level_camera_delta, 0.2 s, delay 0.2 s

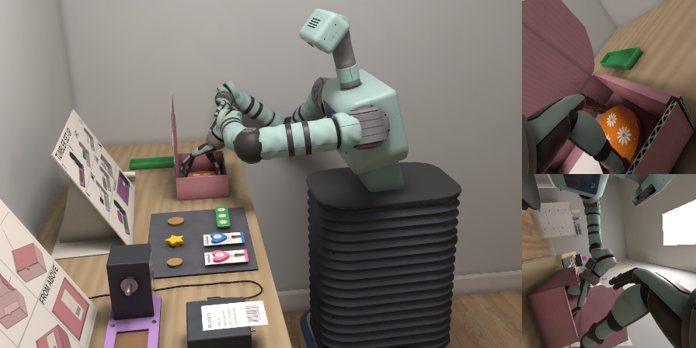R -166 544 1929, -42 60 -68, 29 -62 -73, 81, tips 13 -10 103, 18 89 104, 3 90 105. L -207 673 1779, -1 100 0, 100 1 -9, 81, tips 12 15 100, 17 -91 103, 3 -95 103. Base. Camera 690, -1 36 93, 100 3 0

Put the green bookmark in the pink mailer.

R500500500t500500500i500500500m500500500 L502438495500499500500t500500500i500497498m500501500 B500500500
